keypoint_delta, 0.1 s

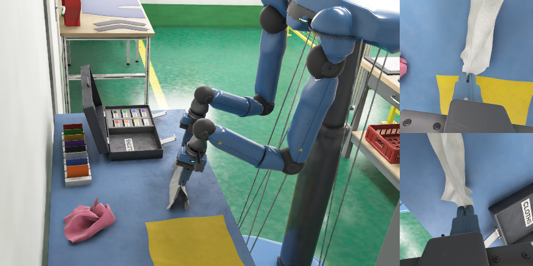R 19 973 1598, -26 97 -2, -97 -26 1, 2. L 17 975 1348, -26 97 2, 97 26 0, 2. Base. Camera 1102, 4 50 87, 100 -8 0

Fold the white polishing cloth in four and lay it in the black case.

R520481494488498502480493506 L499482493488497507480491512 B500500500
